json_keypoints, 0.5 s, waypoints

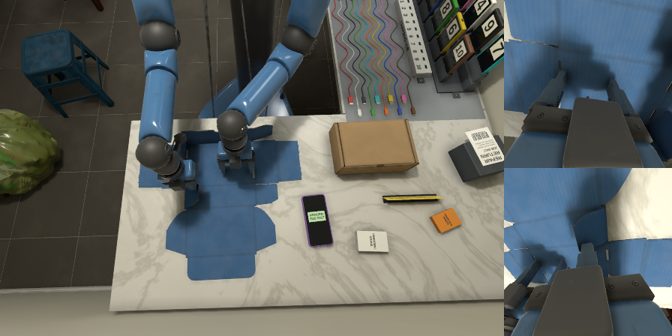R 577 -41 55, 4 20 -98, 26 -95 -18, 0. L 487 75 17, 18 4 -98, 23 -97 0, 80. Base. Camera 741 185 857, -30 -7 -95, -21 98 -1
{"right": {"points": [572.3, -64.9, 172.1, 574.6, -31.5, 56.4, 579.7, -50.5, 52.7]}, "left": {"points": [464.8, 70.1, 134.9, 497.9, 26.7, 17.0, 475.1, 123.7, 17.0]}, "base": [0.0, 0.0, 0.000]}

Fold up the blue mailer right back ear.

{"right": {"points": [504.3, -36.1, 158.1, 521.9, -20.2, 40.0, 527.0, -39.6, 39.9]}, "left": {"points": [468.9, 72.4, 156.5, 501.2, 29.2, 38.2, 476.3, 126.0, 38.3]}, "base": [-0.1, 0.0, 0.001]}
